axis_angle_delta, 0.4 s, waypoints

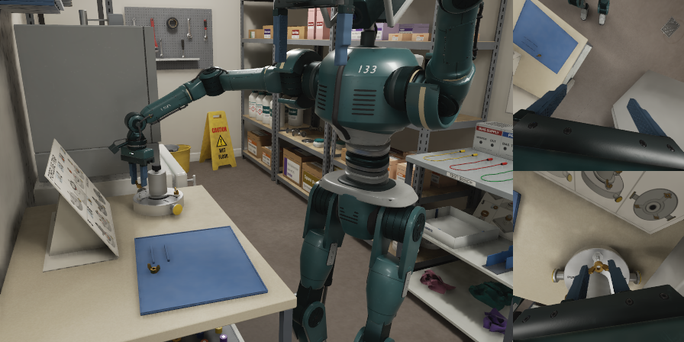R 390 -633 114, 2 -1 -100, 26 -97 2, 35. L 520 190 564, 0 0 -100, 0 100 0, 110. Base. Camera 1070 621 594, -67 -67 -31, -71 71 0

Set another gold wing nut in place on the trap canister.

right position: 0.1 0.2 -2.3; rotation: 0.61 0.50 -0.61 0.8; gripper: 2.3
left position: 0.0 0.0 0.0
base: 0.0 0.0 0.0
